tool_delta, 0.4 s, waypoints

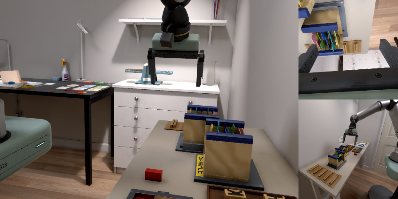R 73 81 690, 8 92 38, -98 0 21, 110. Base. Camera 286, 1 19 98, 100 -3 0

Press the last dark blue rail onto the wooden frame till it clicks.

done
